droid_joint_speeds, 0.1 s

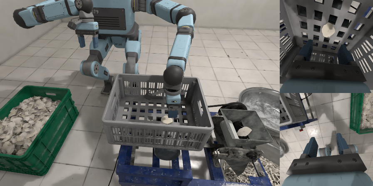R joints 90 9 -77 91 -105 101 79, 584 54 856, 26 0 -97, 0 -100 0, 56. L joints 92 37 -109 50 97 -77 -72, 791 473 678, 3 9 -100, -100 -8 -4, 74. Torso joints 14. Camera 1260 394 1195, -72 -10 -68, -13 99 -1

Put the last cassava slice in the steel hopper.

[0.00, 0.00, 0.00, 0.00, 0.00, 0.00, 0.00, 0.40, -0.13, -0.07, 0.05, -0.10, 0.05, -0.01, -0.21, 0.22, -0.001]
